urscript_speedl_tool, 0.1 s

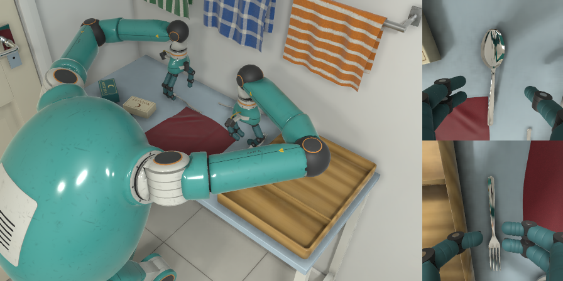R 110 900 968, -1 100 -1, -75 0 66, 22, tips 0 -20 130, 12 19 130, -12 19 130. L -105 914 1250, -2 100 1, 66 0 75, 79, tips 0 53 146, 12 -44 145, -12 -43 145. Base. Camera 966, 1 68 73, 100 -1 0

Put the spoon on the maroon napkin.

speedl(in_tool([0.000, 0.000, 0.000, 0.00, 0.00, 0.00]), a=5) # right
rq_move(209) # right
set_thumb([0.000, 0.000, 0.000]) # right
set_index([0.000, 0.000, 0.000]) # right
set_middle([0.000, 0.000, 0.000]) # right
speedl(in_tool([-0.002, 0.003, 0.026, 0.00, 0.00, 0.00]), a=5) # left
rq_move(133) # left
set_thumb([0.000, -0.032, -0.010]) # left
set_index([0.000, 0.052, -0.063]) # left
set_middle([0.000, 0.055, -0.049]) # left
set_base([0.000, 0.000, 0.00])
